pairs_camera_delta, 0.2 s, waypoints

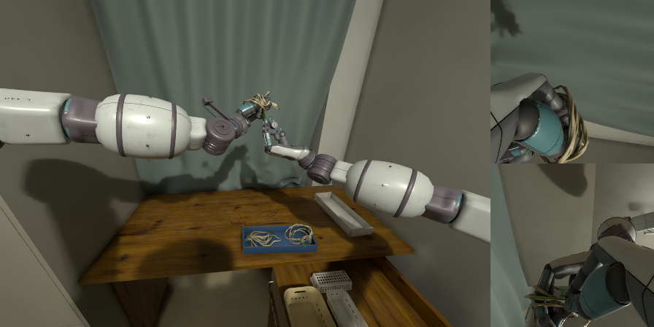R 84 -148 586, -34 -93 11, -91 30 -27, 0, tips 20 52 153, 25 65 155, 9 56 78. L 75 -228 592, 80 -60 6, 9 2 -100, 0, tips 16 -59 150, 30 -59 153, 4 -66 155. Base. Head 0 23. Camera 771, 0 -92 -39

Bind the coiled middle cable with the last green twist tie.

R: position x=+1 y=-8 z=-8 rotation rx=+7.0 ry=+13.5 rz=+0.3 thumb thumb_x=+5 thumb_y=+31 thumb_z=-13 index index_x=+6 index_y=-31 index_z=-15 middle middle_x=+0 middle_y=+0 middle_z=+0 | L: position x=+1 y=-8 z=-5 rotation rx=-1.5 ry=+1.8 rz=+0.3 thumb thumb_x=+8 thumb_y=-19 thumb_z=-9 index index_x=-2 index_y=+16 index_z=-8 middle middle_x=+2 middle_y=+11 middle_z=-6 | base forward=+0 left=+0 turn_left=+0.0
